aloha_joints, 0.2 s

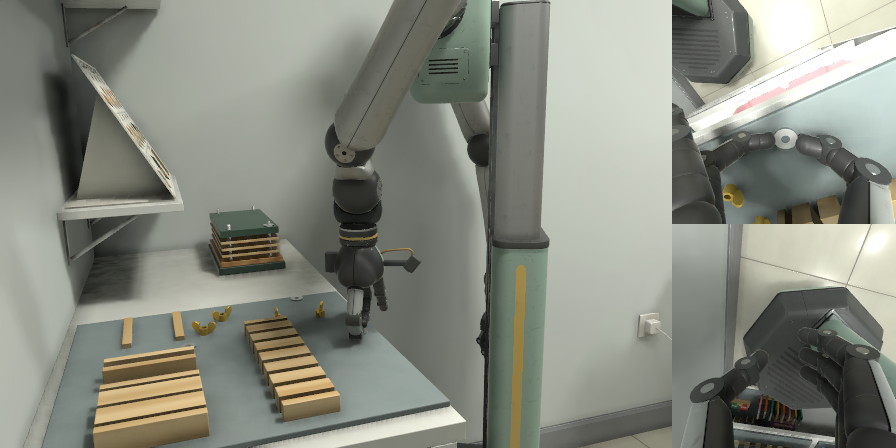R joints -26 15 -57 38 15 -11 -80, -99 -228 511, 1 0 -100, -71 71 -1, 31, tips 0 -25 145, 23 23 146, 0 24 147, -23 23 146. L joints 66 100 -127 120 -33 -22 5, 168 475 869, 0 -1 -100, 3 100 -1, 18, tips 0 20 128, 23 -100 131, 0 -16 130, -23 -100 132. Torso joints 893. Base. Camera 32 1357 1236, 19 -96 -21, -98 -19 -3
[1.159, 1.745, -2.211, 2.100, -0.573, -0.380, 0.089, 0.15, 0.000, 0.020, 0.128, 0.023, -0.100, 0.131, 0.000, -0.016, 0.130, -0.023, -0.100, 0.132, -0.457, 0.258, -1.003, 0.660, 0.269, -0.186, -1.403, 0.25, 0.000, -0.025, 0.145, 0.023, 0.023, 0.146, 0.000, 0.024, 0.147, -0.023, 0.023, 0.146, 0.893, 0.000, 0.000, 0.000]

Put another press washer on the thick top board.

[1.160, 1.745, -2.209, 2.098, -0.575, -0.380, 0.089, 0.02, 0.000, 0.017, 0.127, 0.023, -0.097, 0.134, 0.000, -0.012, 0.129, -0.023, -0.098, 0.133, -0.458, 0.259, -1.003, 0.662, 0.269, -0.187, -1.403, 0.24, 0.000, -0.026, 0.145, 0.023, 0.023, 0.147, 0.000, 0.023, 0.146, -0.023, 0.024, 0.146, 0.893, 0.000, 0.000, 0.000]
